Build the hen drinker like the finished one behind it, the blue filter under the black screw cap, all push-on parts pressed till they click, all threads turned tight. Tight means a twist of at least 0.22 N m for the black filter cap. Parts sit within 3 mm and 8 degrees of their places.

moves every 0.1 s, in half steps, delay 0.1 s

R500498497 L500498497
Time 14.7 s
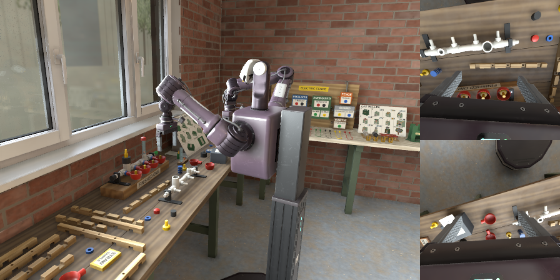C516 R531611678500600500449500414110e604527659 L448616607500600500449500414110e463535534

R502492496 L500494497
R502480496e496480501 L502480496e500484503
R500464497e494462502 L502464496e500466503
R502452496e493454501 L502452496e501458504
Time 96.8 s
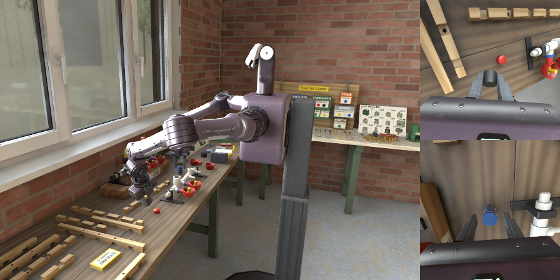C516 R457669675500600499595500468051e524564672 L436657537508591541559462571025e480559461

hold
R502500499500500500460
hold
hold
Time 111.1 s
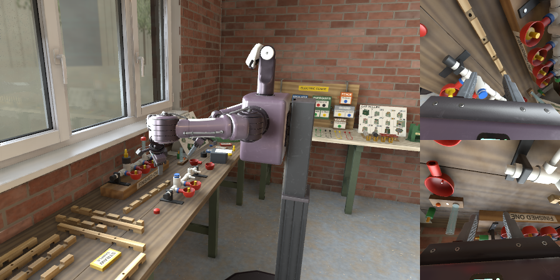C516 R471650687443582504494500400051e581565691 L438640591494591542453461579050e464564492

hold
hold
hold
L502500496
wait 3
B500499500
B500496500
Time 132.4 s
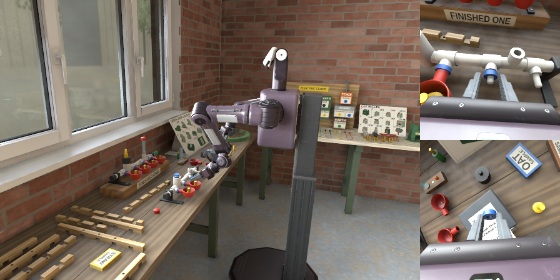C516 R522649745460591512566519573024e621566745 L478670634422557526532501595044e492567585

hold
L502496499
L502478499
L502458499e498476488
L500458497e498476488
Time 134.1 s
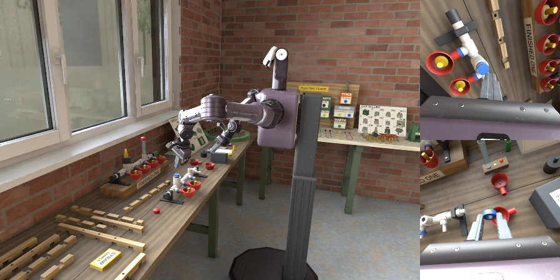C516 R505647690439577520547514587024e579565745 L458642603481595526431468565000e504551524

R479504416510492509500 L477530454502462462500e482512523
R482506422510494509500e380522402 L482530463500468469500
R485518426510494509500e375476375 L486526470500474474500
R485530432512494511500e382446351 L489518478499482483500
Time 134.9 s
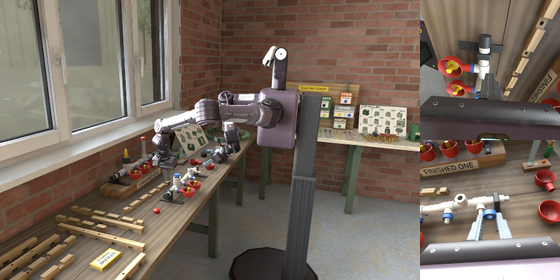C516 R495660657426562526535503594024e528565693 L449652589508597525405500532000e500555530

R498548473506496508500e498548447 L504498505500500500500
R501526486503498503500e503530482
L503498500
hold
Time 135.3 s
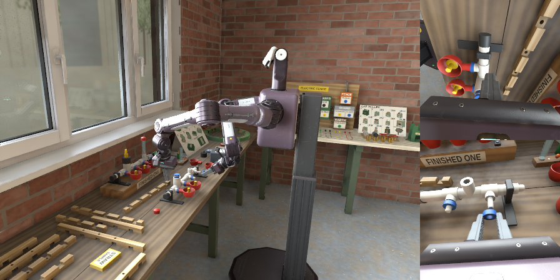C516 R493669652422557526532500595024e526575678 L450652590508597525405500532000e500556530

hold
hold
R503500500
L503498503
L504498505
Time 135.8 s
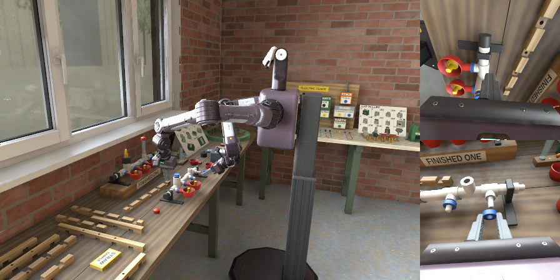C516 R493669652422557526532500595024e526575679 L450652590508597525405500532000e500556530

hold
hold
R503498503
R494498508
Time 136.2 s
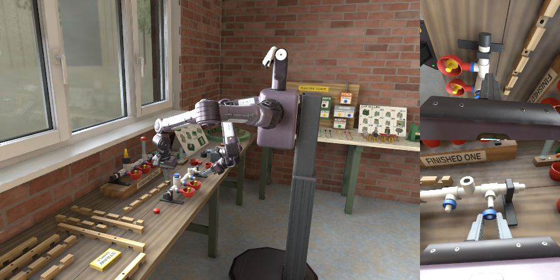C516 R493669652423558526532500595024e526575679 L450652590508597525405500532000e500556530

R483500514e502490524
R480500514e504494530
R481498511e506494526
R481498508e502490522
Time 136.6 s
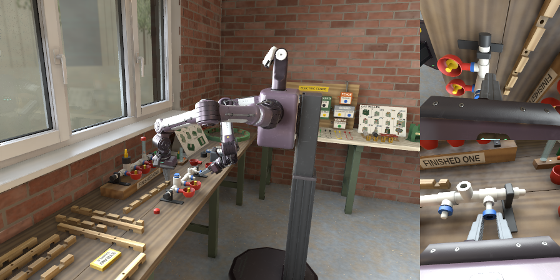C516 R488670655422557526532500595024e526574684 L450652590508597525405500532000e500556530

R482498507e503488513
Re502492506
hold
R503498500
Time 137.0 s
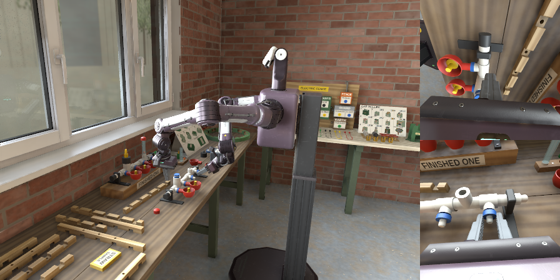C516 R486670655422557526532500595024e527573686 L450652590508597525405500532000e500556530

hold
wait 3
R505498503
hold
R504498505
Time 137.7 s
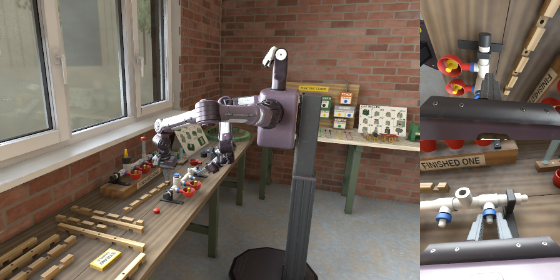C516 R486669655422558526532500595024e527572686 L450652590508597525405500532000e500556530

hold
hold
R503498500
hold
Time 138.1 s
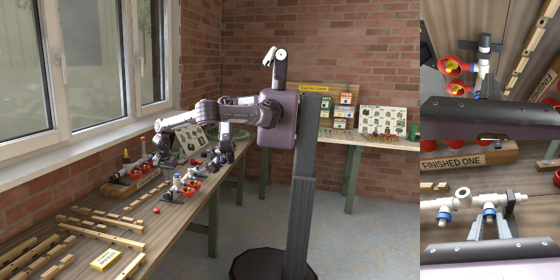C516 R486669655422558526532500595024e527572687 L450652590508597525405500532000e500556530

hold
hold
R504498502500500500520
hold
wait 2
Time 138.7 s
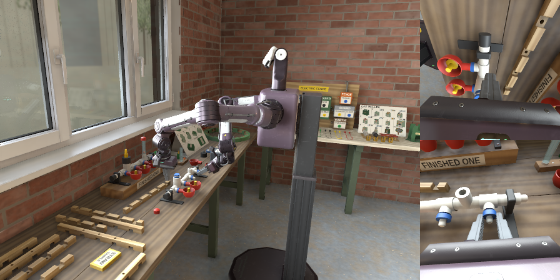C516 R486669656423558526532500595033e527572687 L450652590508597525405500532000e500556530

hold
hold
R503486500
R503456503
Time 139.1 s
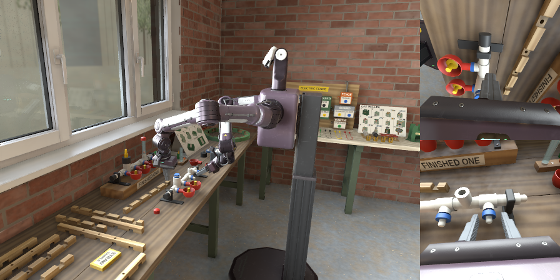C516 R486669656423558526532500595044e527572687 L450652590508597525405500532000e500556530

R501432517501500492500
R496418542502494475500
R491428570502488459538
R487458597500484450500e576402632
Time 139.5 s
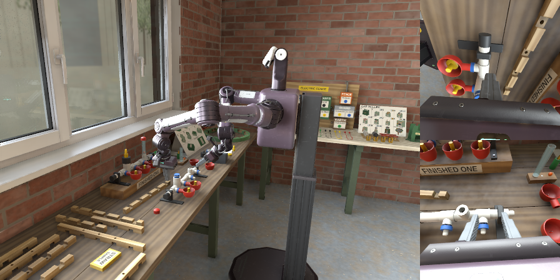C516 R485654662430567525529495596044e529559696 L450652590508597525405500532000e500556530

R481486612497480450500e592468642
R478500620496478451500e590514623
R481506625494478453500e569526583
R483506623493478451500e537522542 L502498499
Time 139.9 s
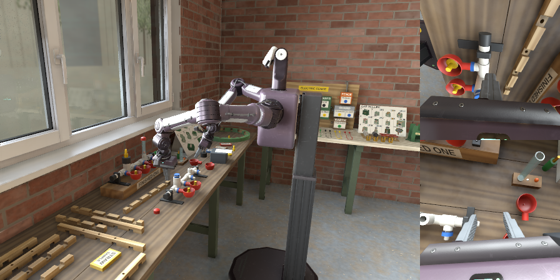C516 R481652687457589515511489599058e547548724 L450652590508597525405500532000e500556530

R484514615492478452500e507524512
R488536601491478455500e471532480
R493548579491480461500
R496542548493484472500
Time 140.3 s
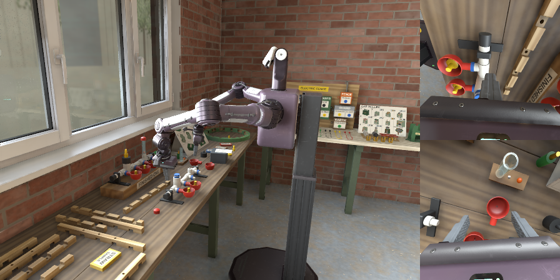C516 R477658712489599504492496600082e551553728 L450652590508597525405500532000e500556530

R500530526496490485500
R503514510498496494500e483526483
hold
hold
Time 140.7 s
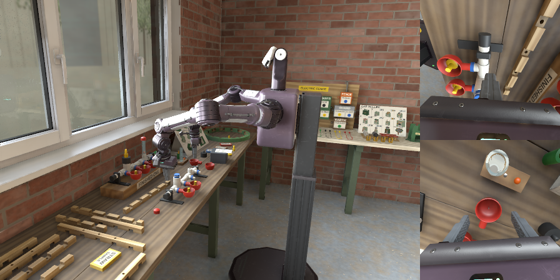C516 R477663717500600499485501599082e544559723 L450652590508597525405500532000e500556530

hold
hold
R502498499
R502498499
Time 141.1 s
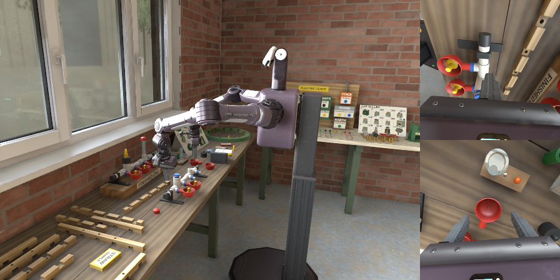C516 R477663717500600500486500599082e544559723 L450652590508597525405500532000e500556530

R502498499
hold
hold
R503526497
R502550496
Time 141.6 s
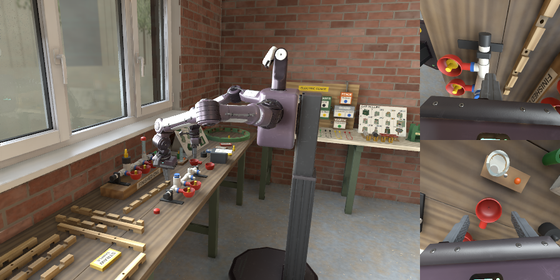C516 R476664717500600500486500599082e544559723 L450652590508597525405500532000e500556530

R503552497502500499500
R502540499503500500460
R503524500501500502460
R504508502498500501460
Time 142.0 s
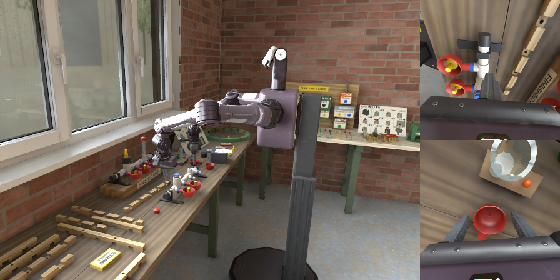C516 R476675716500600501486500599082e541566720 L450652590508597525405500532000e500556530

hold
R503498500500500500460
R503498500500500500460
R503500500500500500490
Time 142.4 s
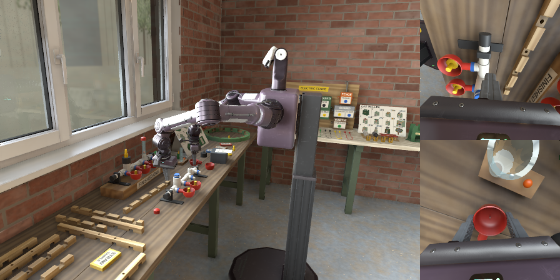C516 R476675716500600500486500599060e541566720 L450652590508597525405500532000e500556530

R504500499500500500490
R504500499500500500490
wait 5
R506470492500508500500 L509476526
R508440478500522500500 L515454558
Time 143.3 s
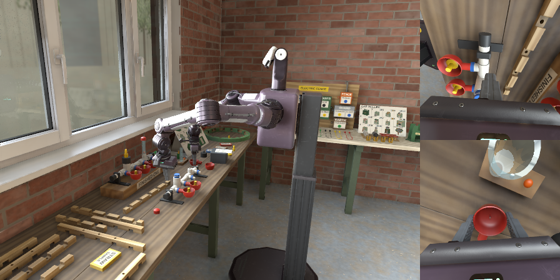C516 R477675716500600500487500599060e542565721 L450652591508597525405500531000e499555530

R514424454500548500500 L522444586
R524426428500574500500 L529450606
R525428417500584500500 L529476619e470492574
R522432411500586500500e493474488 L529510622e468504589
